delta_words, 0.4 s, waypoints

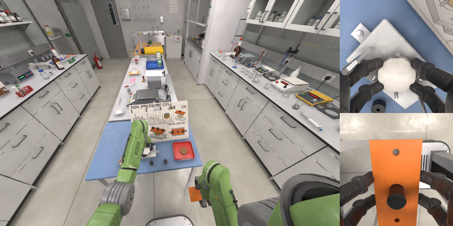R 164 687 146, 0 100 0, 13 0 -99, 53, tips 19 -34 146, 18 35 146, -18 35 146, -18 -34 146. L -165 728 398, 0 100 0, 62 0 79, 35, tips 19 26 146, 18 -25 146, -18 -25 146, -18 27 146. Base. Camera 762, 0 68 73, 100 0 0

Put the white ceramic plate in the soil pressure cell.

R right 0 tipaway 0 close 15t500531490i499455481m499454480r499545480 L down 1 tipaway 0 open 2t500501500i500499500m500498500r500501500 B500500500
